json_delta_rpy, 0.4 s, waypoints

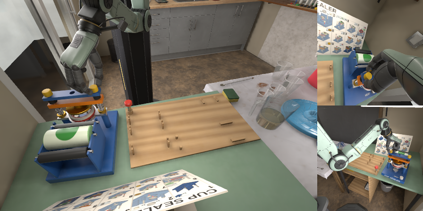R 387 -447 1032, -1 0 -100, 33 -94 0, 27, tips 19 32 148, 31 79 150, 7 77 149, -13 50 71. Camera 851 -519 1328, -57 44 -69, 62 79 -1

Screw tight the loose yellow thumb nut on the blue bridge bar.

{"arm": {"position": {"x": 0.1, "y": -0.4, "z": -0.1}, "rotation": {"roll": -0.1, "pitch": -0.3, "yaw": 17.1}, "grip": 0.24, "thumb": {"thumb_x": 1.0, "thumb_y": 0.0, "thumb_z": 1.0}, "index": {"index_x": 0.0, "index_y": -0.2, "index_z": -0.1}, "middle": {"middle_x": 1.1, "middle_y": 1.9, "middle_z": 0.3}, "ring": {"ring_x": 0.0, "ring_y": -1.4, "ring_z": 8.9}}}
